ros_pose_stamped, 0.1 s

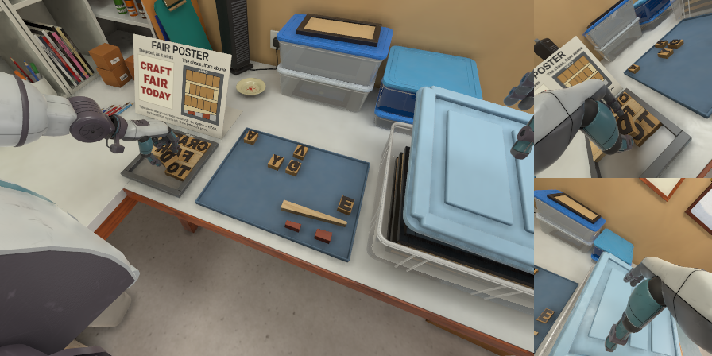R 651 -168 1198, 0 0 -100, 100 0 0, 119, tips 21 -14 152, 30 130 154, 6 130 155. L 471 593 869, 5 -2 -100, -98 16 -5, 28, tips 21 -24 153, 22 -90 155, 9 -55 79. Camera 164 37 1465, 52 30 -80, 50 -87 0
right_pose: {position: {x: 0.6512, y: -0.1680, z: 1.1981}, orientation: {x: -0.707, y: -0.707, z: 0.000, w: 0.002}}
right_gripper: {position: 0.1190}
right_thumb: {thumb_x: 0.0213, thumb_y: -0.0136, thumb_z: 0.1519}
right_index: {index_x: 0.0299, index_y: 0.1296, index_z: 0.1536}
right_middle: {middle_x: 0.0058, middle_y: 0.1303, middle_z: 0.1545}
left_pose: {position: {x: 0.4708, y: 0.5933, z: 0.8691}, orientation: {x: -0.646, y: 0.763, z: -0.024, w: 0.013}}
left_gripper: {position: 0.0282}
left_thumb: {thumb_x: 0.0213, thumb_y: -0.0239, thumb_z: 0.1531}
left_index: {index_x: 0.0219, index_y: -0.0898, index_z: 0.1547}
left_middle: {middle_x: 0.0089, middle_y: -0.0553, middle_z: 0.0788}

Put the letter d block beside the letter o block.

right_pose: {position: {x: 0.6513, y: -0.1681, z: 1.1986}, orientation: {x: -0.707, y: -0.707, z: 0.000, w: 0.002}}
right_thumb: {thumb_x: 0.0212, thumb_y: -0.0135, thumb_z: 0.1519}
right_index: {index_x: 0.0300, index_y: 0.1295, index_z: 0.1536}
right_middle: {middle_x: 0.0057, middle_y: 0.1302, middle_z: 0.1545}
left_pose: {position: {x: 0.4665, y: 0.6062, z: 0.8692}, orientation: {x: -0.688, y: 0.725, z: -0.021, w: 0.016}}
left_gripper: {position: 0.0132}
left_thumb: {thumb_x: 0.0223, thumb_y: -0.0369, thumb_z: 0.1511}
left_index: {index_x: 0.0238, index_y: -0.0774, index_z: 0.1527}
left_middle: {middle_x: 0.0089, middle_y: -0.0553, middle_z: 0.0787}
